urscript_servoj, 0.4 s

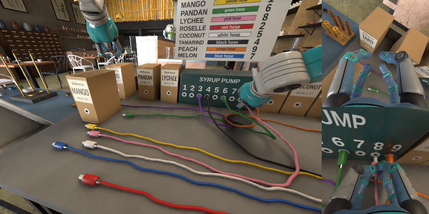R joints 74 54 -93 99 -155 67 48, 605 -290 64, 75 -24 -62, -57 -70 -42, 5, tips 0 -2 120, 6 0 121, 0 17 121, -16 0 122. L joints 103 54 -100 99 -125 65 63, 627 225 236, 73 17 -66, 67 -38 64, 25, tips 0 19 123, 19 0 123, 0 -19 123, -20 0 124. Torso joints 447. Base. Head 4 27. Camera 168 7 249, 88 7 -46, 7 -100 0
servoj([1.2904, 0.9347, -1.6207, 1.7351, -2.7079, 1.1707, 0.8420]) # right
rq_move(244) # right
set_thumb([0.000, -0.002, 0.120]) # right
set_index([0.006, 0.000, 0.121]) # right
set_middle([0.000, 0.017, 0.121]) # right
set_ring([-0.016, 0.000, 0.122]) # right
servoj([1.8047, 0.9345, -1.7433, 1.7293, -2.1757, 1.1392, 1.0929]) # left
rq_move(204) # left
set_thumb([0.000, 0.019, 0.123]) # left
set_index([0.019, 0.000, 0.123]) # left
set_middle([0.000, -0.019, 0.123]) # left
set_ring([-0.020, 0.000, 0.124]) # left
set_torso([0.447])
set_base([0.000, 0.000, 0.0000])
set_head([0.0750, 0.4783])

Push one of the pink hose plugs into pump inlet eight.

servoj([1.2978, 0.9175, -1.6135, 1.6724, -2.6707, 1.1334, 0.8029]) # right
rq_move(255) # right
set_thumb([0.000, 0.014, 0.107]) # right
set_index([-0.020, 0.000, 0.099]) # right
set_middle([0.000, -0.011, 0.102]) # right
set_ring([0.011, 0.000, 0.103]) # right
servoj([1.8044, 0.9340, -1.7433, 1.7285, -2.1755, 1.1389, 1.0925]) # left
set_middle([0.000, -0.020, 0.124]) # left
set_ring([-0.019, 0.000, 0.124]) # left
